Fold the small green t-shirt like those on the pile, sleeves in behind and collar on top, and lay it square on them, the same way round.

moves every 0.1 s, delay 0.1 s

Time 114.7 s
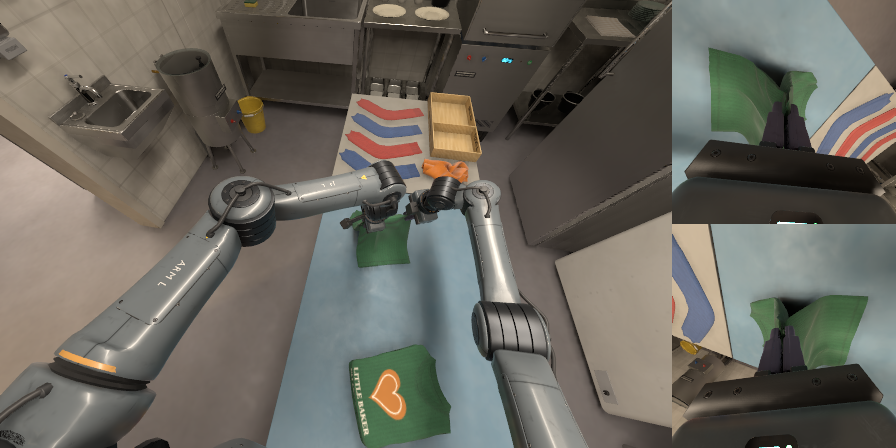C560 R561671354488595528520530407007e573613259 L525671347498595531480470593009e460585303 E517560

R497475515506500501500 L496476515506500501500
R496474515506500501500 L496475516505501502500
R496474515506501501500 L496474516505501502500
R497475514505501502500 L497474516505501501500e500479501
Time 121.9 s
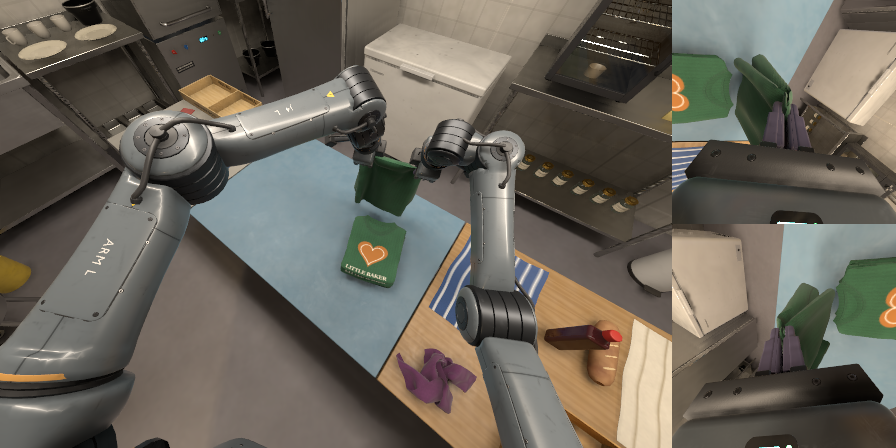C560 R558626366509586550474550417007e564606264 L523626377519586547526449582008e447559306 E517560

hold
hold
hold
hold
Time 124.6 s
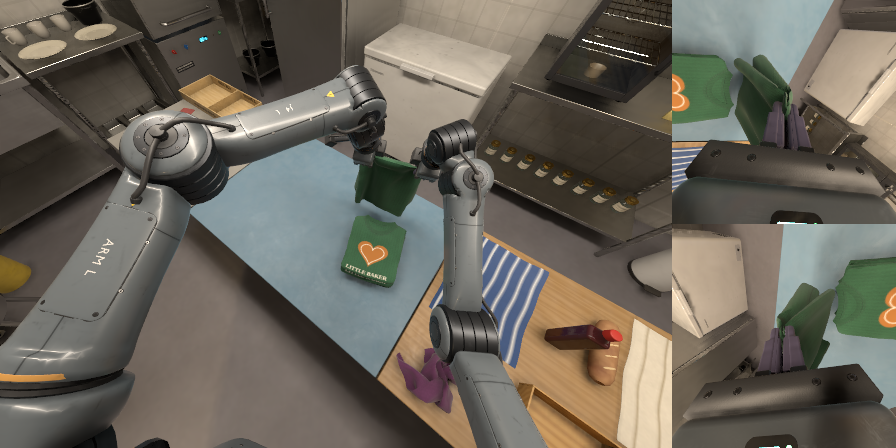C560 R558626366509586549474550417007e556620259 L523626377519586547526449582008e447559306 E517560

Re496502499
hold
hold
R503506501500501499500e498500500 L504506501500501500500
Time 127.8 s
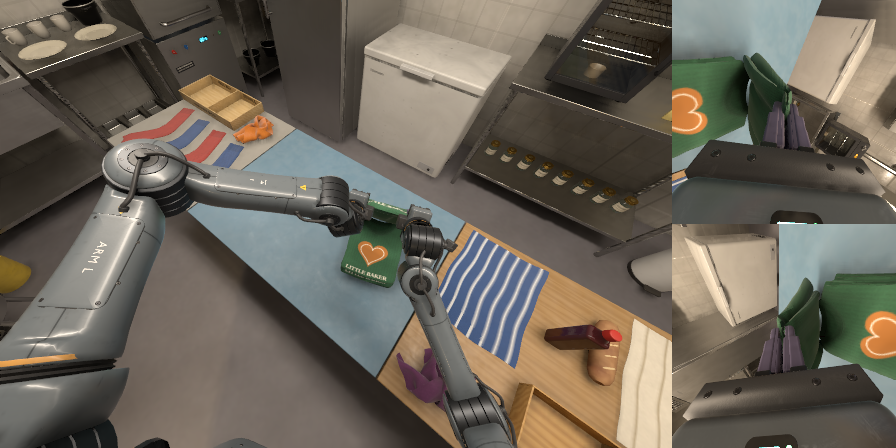C560 R554648341520564574479576439007e567648223 L520648353530564571521423561008e428572309 E517560

R497512490504500498500e508504485 L497512489504500498500
R497512490504500498500e507503486 L496513489504500498500
R496514489504500499500e507503486 L496514490504500499500
R496514490504500499500 L497514490504500499500
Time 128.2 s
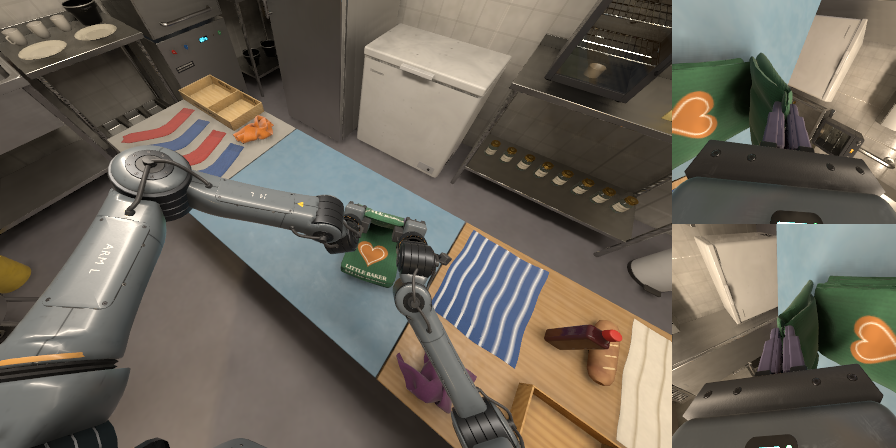C560 R553653337521560577481580443007e571650217 L518653349531560574519420557008e427575309 E517560

R497513490504500499500 L497513489503500499500
R497512490503500499500 L496513490503500499500
R496513489503500499500 L496512490504500499500
R497512490504500499500 L497511489504500498500
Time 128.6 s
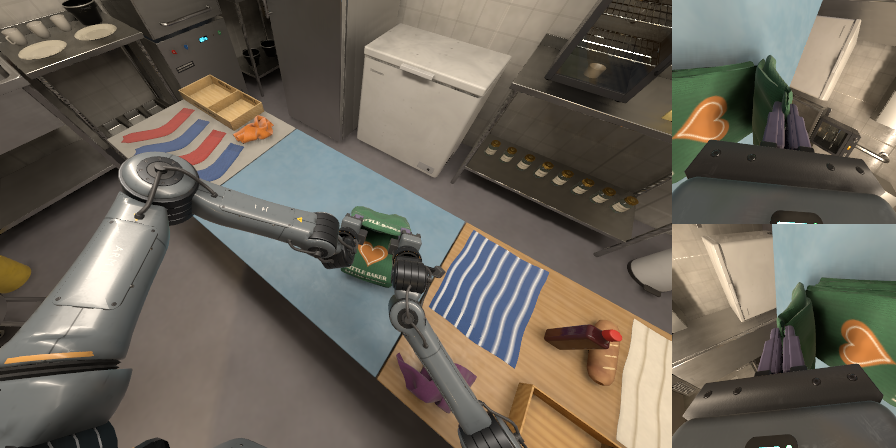C560 R551660332522555581482583448007e574651211 L516660344532555577518417552008e428578309 E517560

R496512490504500499500 L497511489503500498500
R496511489503500498500 L496512490504500499500
R496512489503500498500 L496512490504500499500
R497512490504500499500 L497511489503501499500
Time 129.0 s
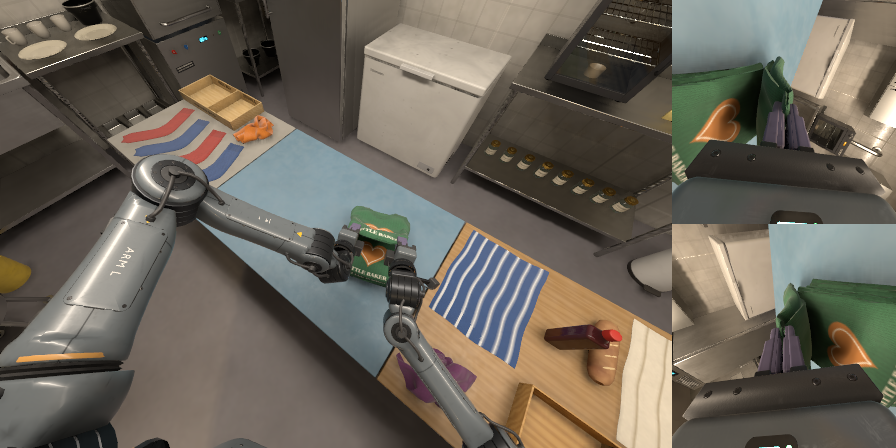C560 R550664328523551583483586452007e575652206 L515664340533551580516414548008e431579309 E517560

R497512490504500499500 L496512489503500499500
R496512489503500499500 L496512490504500499500
R497511490503500499500 L497512490503500499500
R497511490503500499500 L497510491503500499500
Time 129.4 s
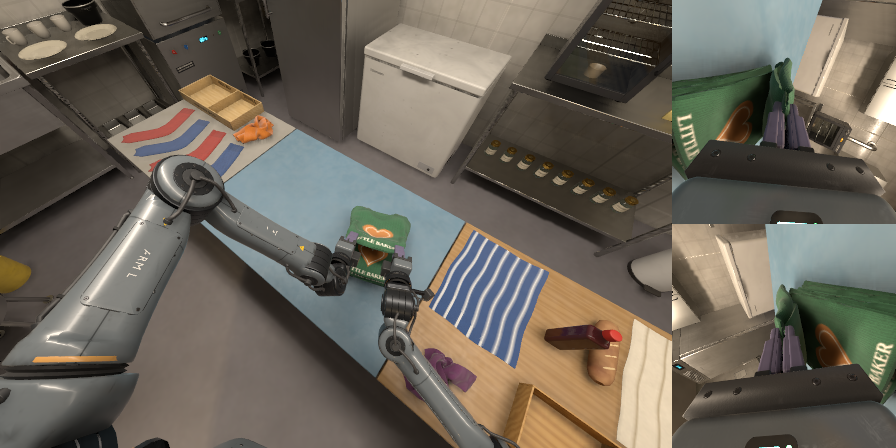C560 R548670322524545586485589457007e575653200 L513671334534545582515411543008e437579309 E517560

R497511490503500499500 L496511490503500499500
R496510490502500499500 L497510490
R496510490502500499500 L497510490502500500500
R497509491 L496509491502500500500
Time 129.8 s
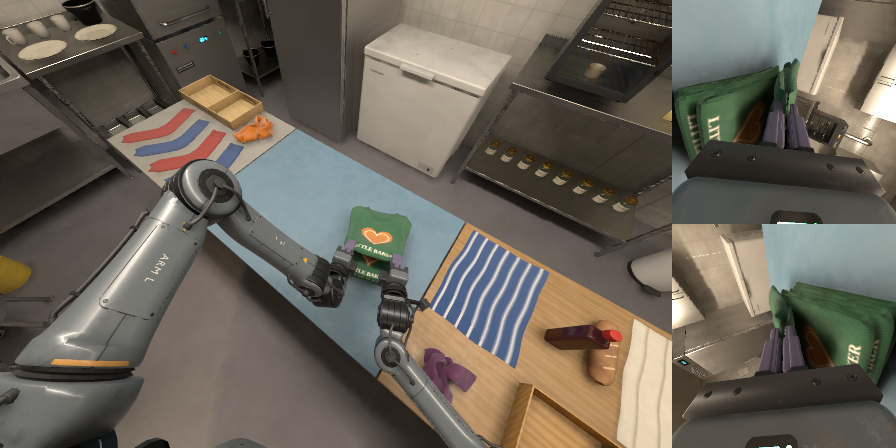C560 R547675318524542587486591460007e575654196 L512675331535542584514409540008e443580308 E517560

R497508491502500500500 L497508491502500499500
R497508491 L497508491
R497508491501500499500 L497508491501500500500
R497507492501500499500 L497508491501500500500
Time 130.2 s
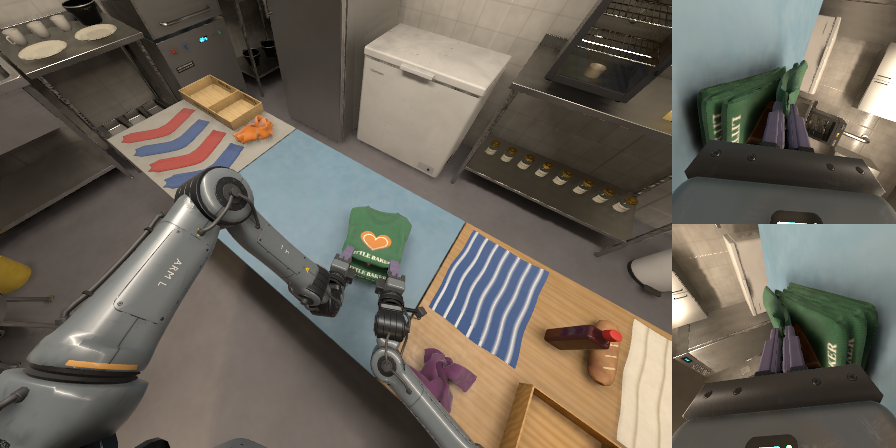C560 R545679314524540589487592463007e575654193 L510679326535539585513408537008e448583307 E517560

R497507492 L497507492501500499500
R497506492501500500500 L498506492501500499500
R498506492 L498505492
R497506492501500500500 L497506492501500500500
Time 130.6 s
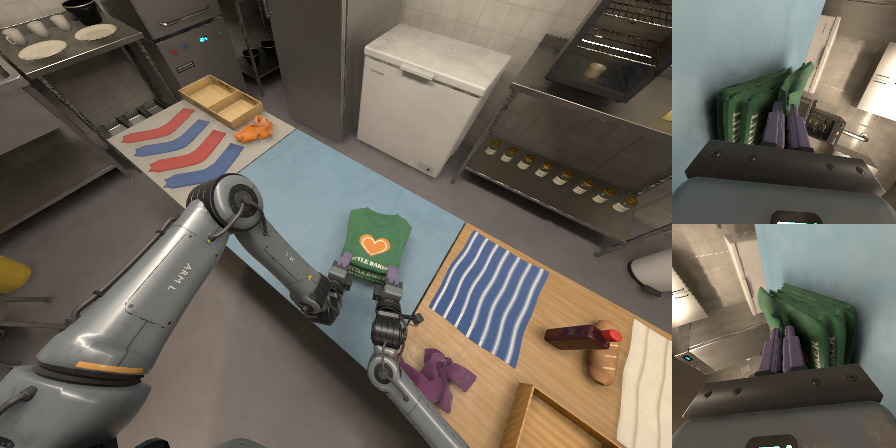C560 R544682310525538589488592464007e574655190 L509682322535538585512408536008e452585306 E517560

R497506492 L497506492
R498504495 L499503495
L499501498
hold
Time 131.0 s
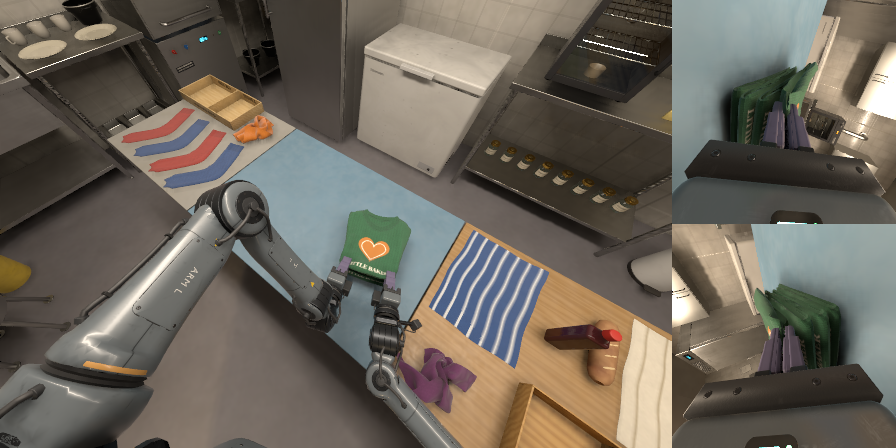C560 R543685307525538589488593464007e574655188 L508684319536537586512407535008e453588305 E517560

hold
hold
R501500498500501499500 L501501499
R502500497 L501501498
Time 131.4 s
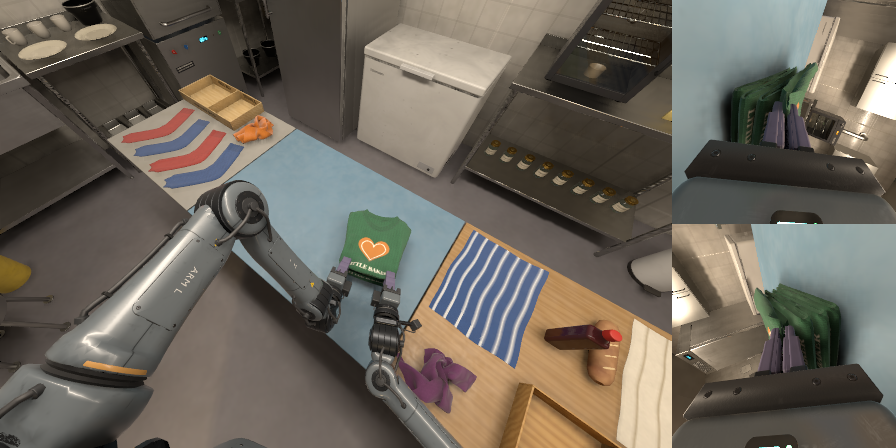C560 R543685307525538589488593464007e573655188 L508684319535537586512407535008e453588305 E517560

R501501497 L501500497
R501500497 L502500498
R501500497501501500500 L502500498
R501501497 L501500498
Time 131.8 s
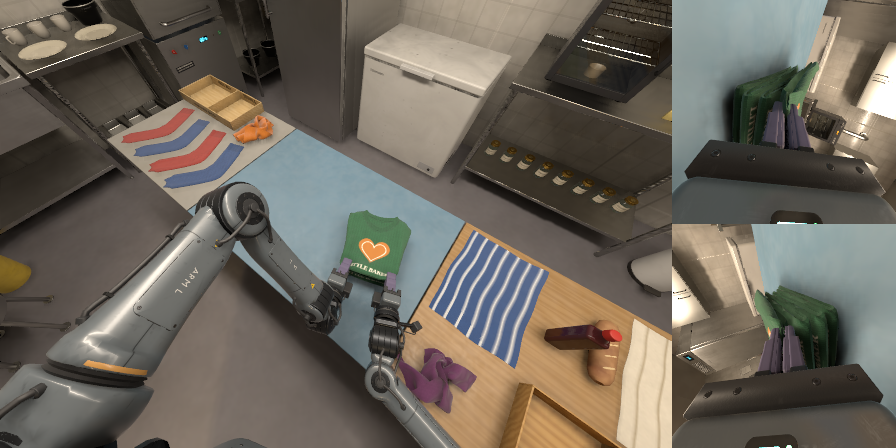C560 R543685306526537589488593464007e573655187 L508685318535538586512407536008e453589305 E517560

hold
hold
hold
R500499501499500500521 L501500500500501500520
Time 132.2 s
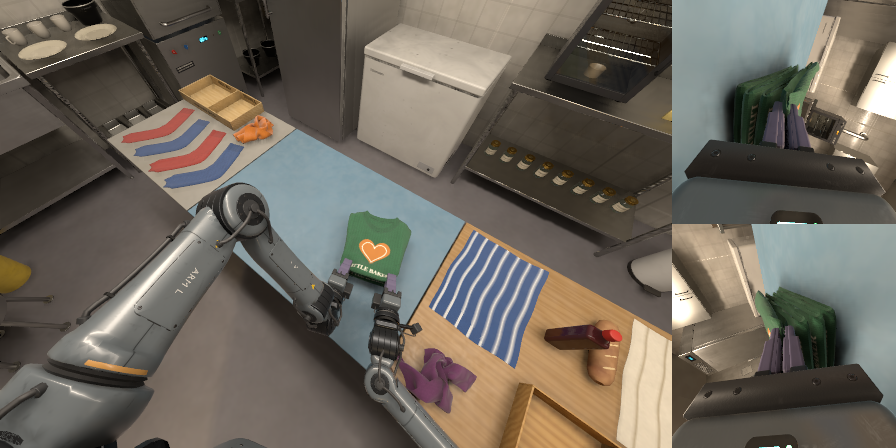C560 R543685305527537589488593465007e573655186 L509685318535537586512407535008e453589304 E517560

hold
L500499500
R500499500
R500499499
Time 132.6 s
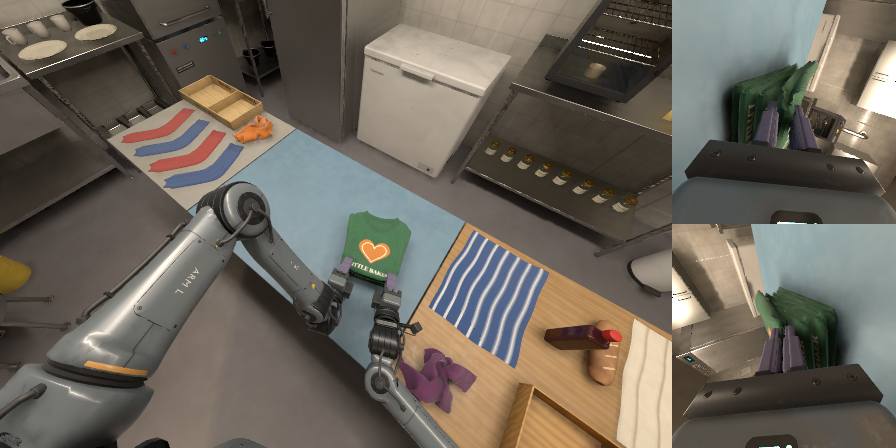C560 R543685306527538589488593464013e573655187 L509684318536537586512407535027e454588304 E517560

L500501499
R500499499
L500500499
R500499498 L499500498
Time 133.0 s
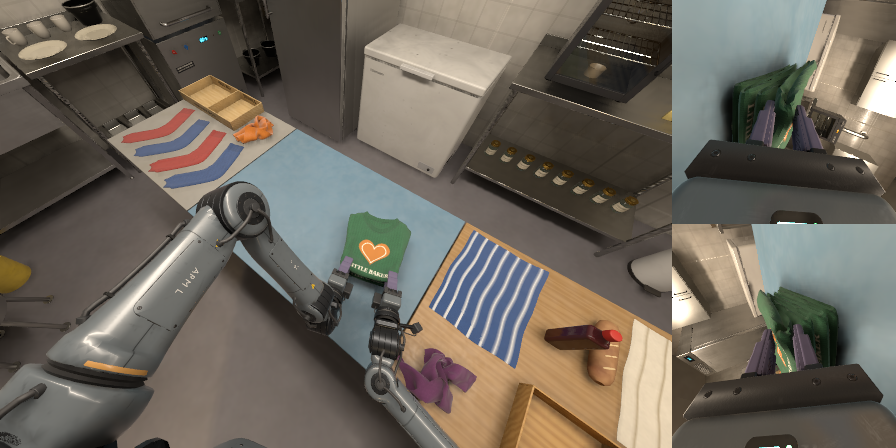C560 R543684305527538589488593464028e573655186 L509684318536537586513407535027e454588304 E517560

R499499497 L499500497
R498500495 L498500494
R497500494 L497500492
R497499492 L497499491
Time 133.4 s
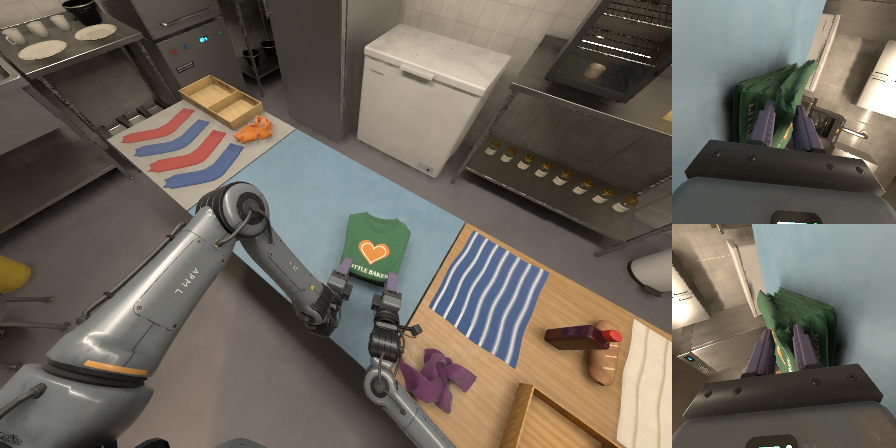C560 R543684304527538589488593464028e573655186 L508684316536537585512407535028e453589304 E517560

R497499491 L497499491
R497499490 L497499491
R496499490 L497499490
R496499490 L496499490e496507500
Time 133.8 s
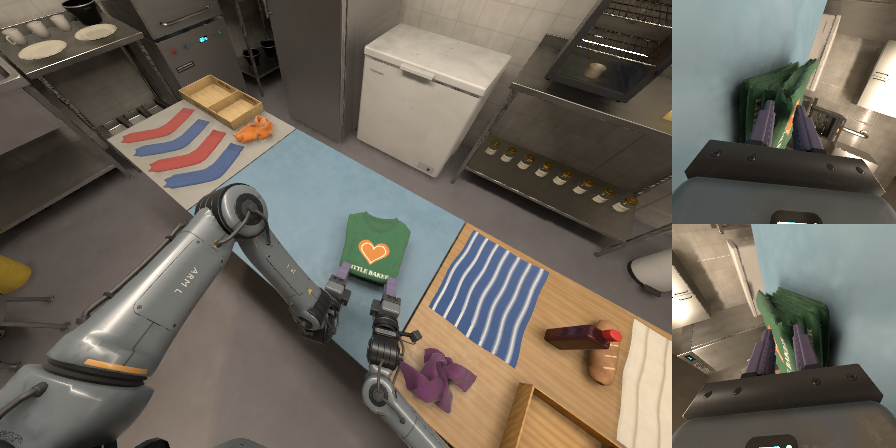C560 R542683300526538589488593464028e573655183 L507683312536538585513407535028e452590305 E517560

R496498489 L496498489
R497498489 L497498489
R497497490 L497497490
R497494491499500500500e503498497 L496495491499500501500
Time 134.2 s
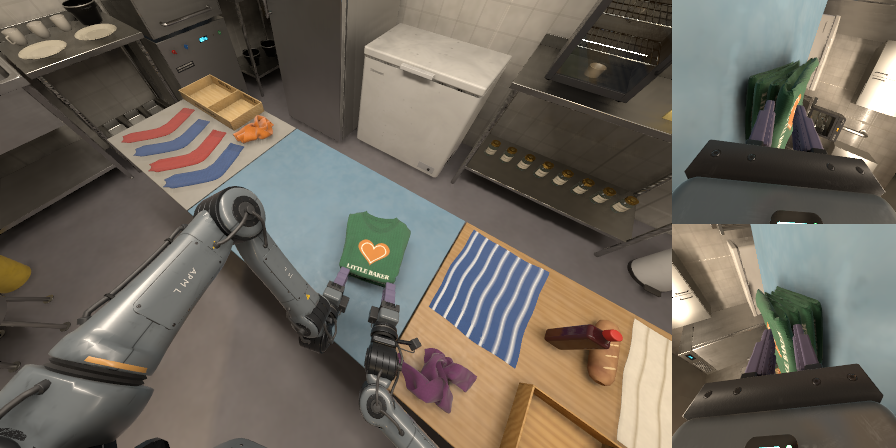C560 R540682295526538589488593464028e572655180 L506683308536538585513407535028e451592305 E517560

R496492491498500501500e502498497 L496492491
R496488491497500501500e499500495 L497487491497500501500
R497484490496500502500 L497483490495500502500
R496480490495500502500 L496480490495500502500
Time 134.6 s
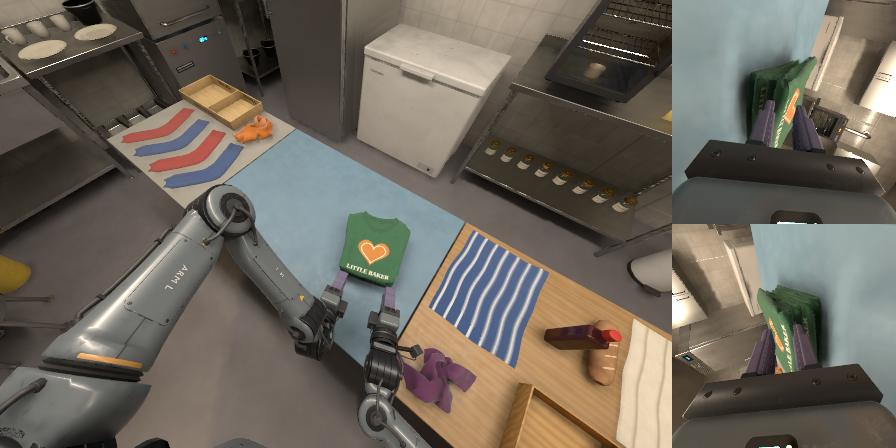C560 R538678290526541587486591461028e573654178 L504678303535541584514409539028e445592306 E517560

R497480491495500502500e486503493 L496481491495501502500
R498488494497500501500e488502493 L498488495
R499497498499500500500
hold
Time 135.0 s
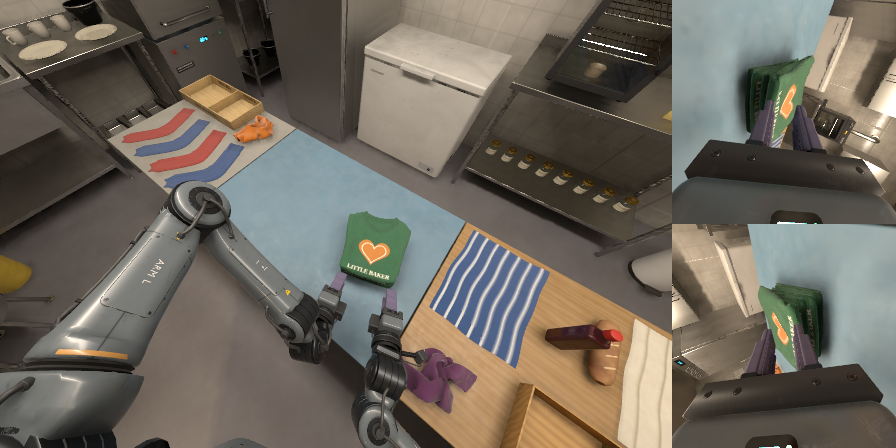C560 R537671287524547585484588456028e569655175 L502671300535547581517412544028e434592307 E517560

hold
hold
hold
R506484498499500501540e490501492 L494484502498499500540
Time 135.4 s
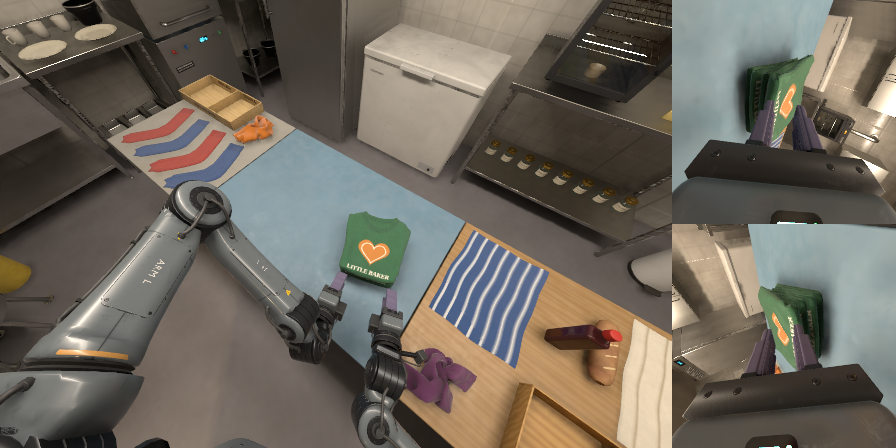C560 R537671287524547585485588456028e569655175 L503672300535547581517412544028e434592307 E517560

R513469496497500501540e484502488 L487469504497499500540
R512468495497500501540e479502488 L483468505497499501540
R514472495497500501540e472502487 L485472505497500501540
R516476494497500501540e471502490 L486476504497500501540
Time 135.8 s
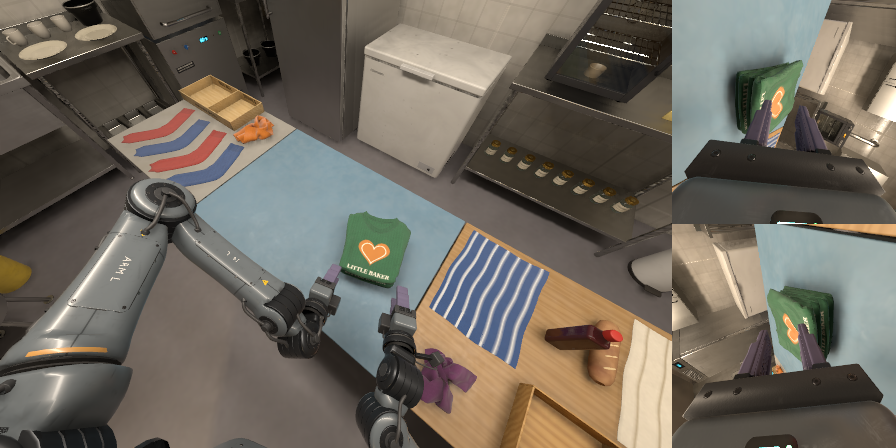C560 R542660286523550583483586452046e563656171 L497660301533551579517414548042e419590306 E517560

R515479494497500501540e478501496 L485479505498500501540
R514484495e481501499 L485484505498499501530
R515488495498500500500e485501501 L486488505497499500500
R515492494497500501500e499502508 L485492504497499500500
